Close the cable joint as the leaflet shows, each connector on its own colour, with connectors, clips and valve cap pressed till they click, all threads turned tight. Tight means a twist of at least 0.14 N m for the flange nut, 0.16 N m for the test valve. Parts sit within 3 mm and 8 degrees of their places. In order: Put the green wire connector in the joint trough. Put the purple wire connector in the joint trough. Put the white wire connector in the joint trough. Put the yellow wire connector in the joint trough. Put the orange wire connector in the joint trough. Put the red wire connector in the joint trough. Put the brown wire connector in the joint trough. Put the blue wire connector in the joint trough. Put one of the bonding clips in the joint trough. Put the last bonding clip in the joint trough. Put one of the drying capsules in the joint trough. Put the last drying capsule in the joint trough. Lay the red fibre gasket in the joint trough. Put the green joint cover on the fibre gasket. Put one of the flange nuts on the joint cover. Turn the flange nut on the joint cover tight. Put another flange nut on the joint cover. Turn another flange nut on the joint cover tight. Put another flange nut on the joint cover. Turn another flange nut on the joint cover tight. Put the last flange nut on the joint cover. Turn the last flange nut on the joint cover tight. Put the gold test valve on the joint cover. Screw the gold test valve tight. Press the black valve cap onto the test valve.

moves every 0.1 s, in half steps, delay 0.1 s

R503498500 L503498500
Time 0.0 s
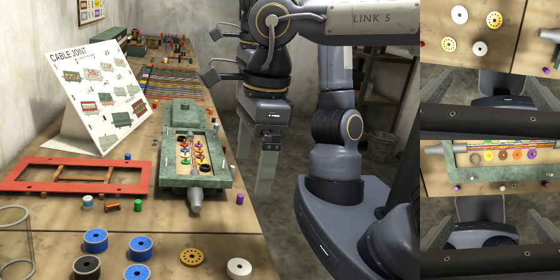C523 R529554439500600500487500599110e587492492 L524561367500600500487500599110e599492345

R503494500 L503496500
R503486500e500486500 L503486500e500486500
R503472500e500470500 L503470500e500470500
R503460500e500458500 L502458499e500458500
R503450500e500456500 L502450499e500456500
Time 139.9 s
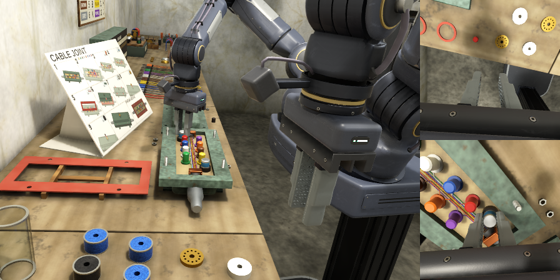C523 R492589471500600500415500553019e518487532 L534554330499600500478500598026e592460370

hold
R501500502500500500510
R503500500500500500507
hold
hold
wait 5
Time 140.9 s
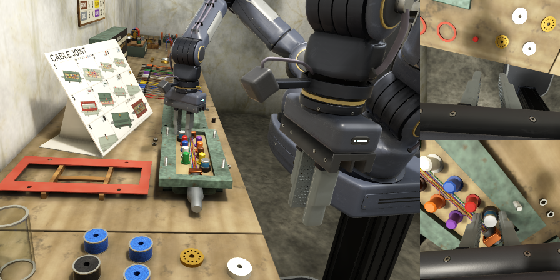C523 R492590471500600500415500553026e517488532 L534554330499600500478500598026e592460370

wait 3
R501484502
R500468500
R492460497500504500500
R485464492500510500522
R466474482500520500500e488506486
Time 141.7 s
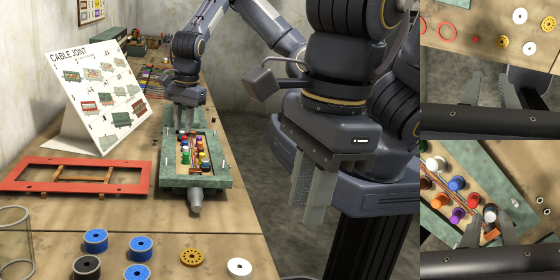C523 R492584471500600500416500554026e519485532 L534554330499600500478500598026e592460370

R450486472500528500500e474520475
R438498464500534500500e464528465
R436504462500536500500
R435508461500538500500
R436510462501536502500
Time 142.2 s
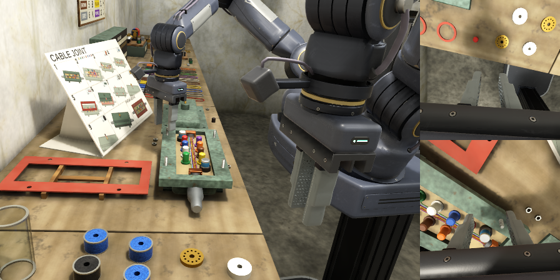C523 R478582463501600500432500573048e513489525 L534554330499600500478500598026e592460370

R435512464500536503500
R435514464500536503500
R435516464498536501500
R435518464500536500500e470550447
R436520465500534500500
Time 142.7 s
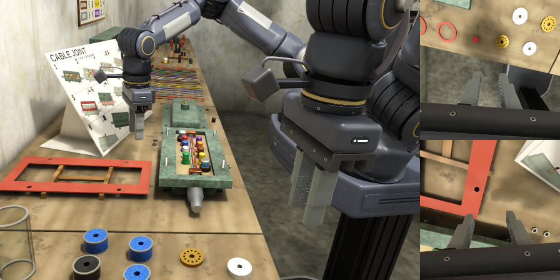C523 R461585453500600500460500592048e505498511 L534554330499600500478500598026e592460370

R440524464500534503500
R447528469500530503500
R458530475500524503500
R471528485498516501500
R485522492500508500500
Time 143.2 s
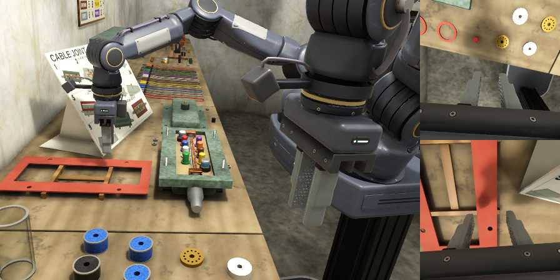C523 R446592444500600500487500599048e500511497 L534554330499600500478500598026e592460370

R494512500
hold
hold
hold
hold
hold
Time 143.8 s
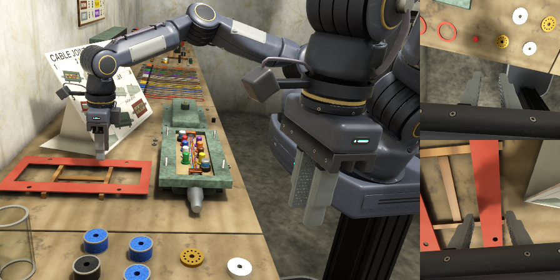C523 R444595443500600500491500600048e499515494 L534554330499600500478500598026e592460370

hold
R501498504
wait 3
R503502500498502501500
R503508500
R501514502
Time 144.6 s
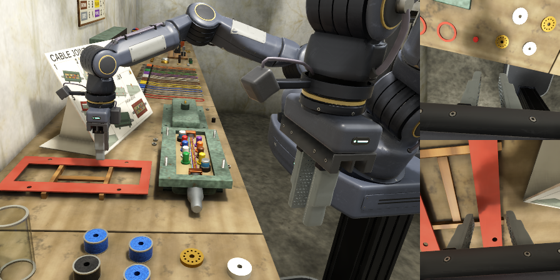C523 R444596443500600500491500600048e499514494 L534554330499600500478500598026e592460370

R503520500
R503522500
R501520502
R501514502
R501508502
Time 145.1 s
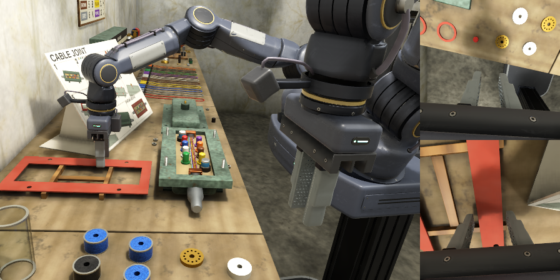C523 R444601443500600500492500600048e498517494 L534554330499600500478500598026e592460370

hold
hold
R503498503500500500483
hold
R501498502
hold
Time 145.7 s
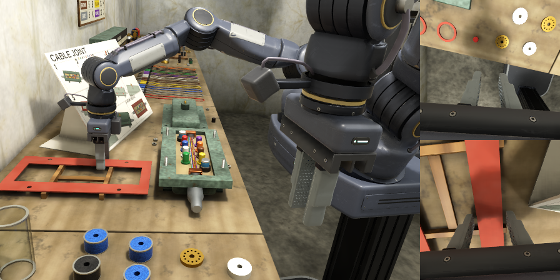C523 R444602443500600500492500600047e498518494 L534554330499600500478500598026e592460370

hold
hold
R501498502500500500493
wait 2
R504482502
R504460502500498500500
R505432503498494501500e506468513
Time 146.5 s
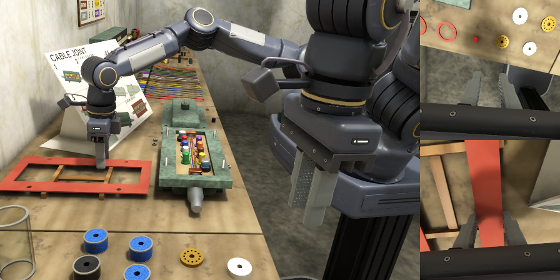C523 R444601443500600500492500600037e498517494 L534554330499600500478500598026e592460370

R511414507498490501500e507460518
R518410508500482500500
R526424509500474500500
R533442511500468500500
R536460514499464498500
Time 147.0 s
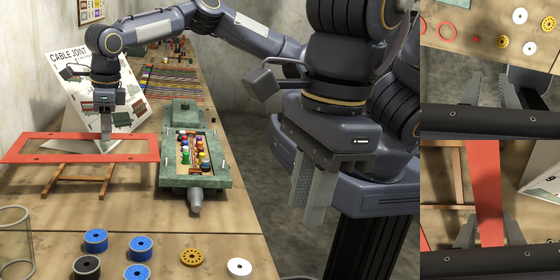C523 R447582444500600500478500598037e502506498 L534554330499600500478500598026e592460370

R536476514499462498500
R536484514500462500500
R536490514500462500500
R536496514500462500500
R536500514497462500500
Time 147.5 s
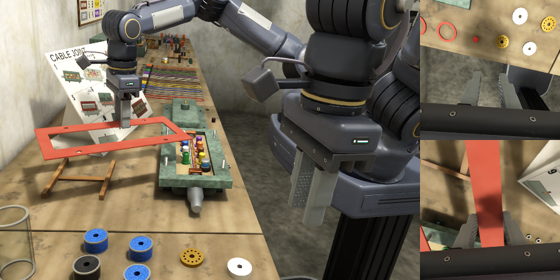C523 R456575448500600500446499584037e505498506 L534554330499600500478500598026e592460370

R537498513497462500500e506494532
R537498513500462500500e505496530
R539500514500462500500
R539500514499462498500
R536500514499462498500
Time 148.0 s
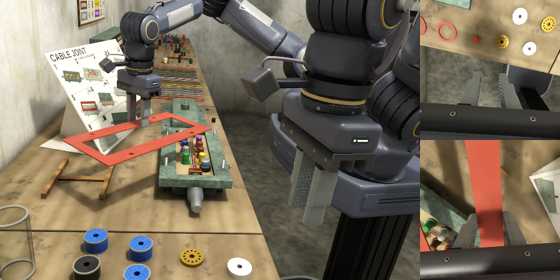C523 R465576451500600500420500560037e507495514 L534554330499600500478500598026e592460370

R536502514500462500500
R537502513500460500500
R539504514500462500500
R539506514499462498500
R536506514499462498500
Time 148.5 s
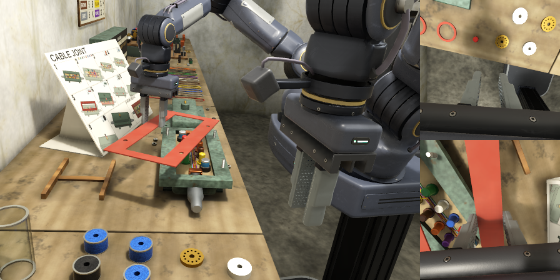C523 R475577454500600500404500528037e510493520 L534554330499600500478500598026e592460370

R536508514499462498500e503506521
R533512511500466500500
R528518511500472500500
R519520507499482498500
R511520504499490498500
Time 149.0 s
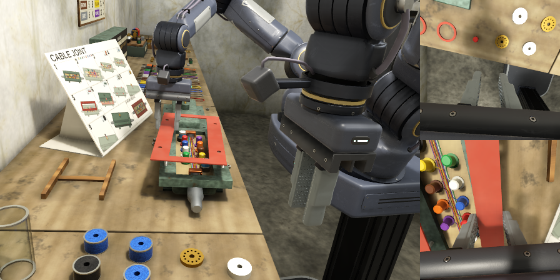C523 R483580457500600500400500497037e511493525 L534554330499600500478500598026e592460370

R504514502
hold
hold
hold
R503500500
R501504502500500500500
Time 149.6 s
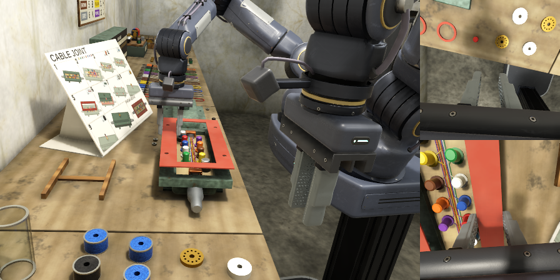C523 R484584458500600500400500492037e510494525 L534554330499600500478500598026e592460370

R501506502
R501506502
R504506502
R504506502
hold
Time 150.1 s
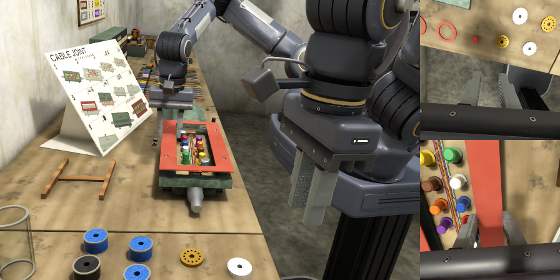C523 R484586458500600500400500492037e510495525 L534554330499600500478500598026e592460370

hold
hold
R501504502
R501510502
R501514502
R503512500
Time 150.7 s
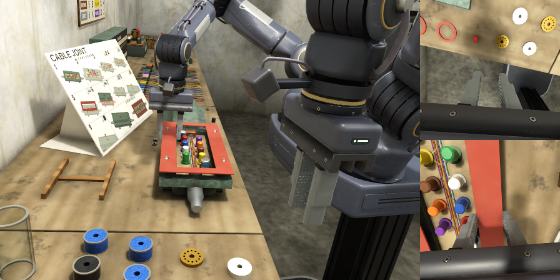C523 R484587458500600500400500492037e509496525 L534554330499600500478500598026e592460370

R503510500
R501508502
R501504502
hold
hold
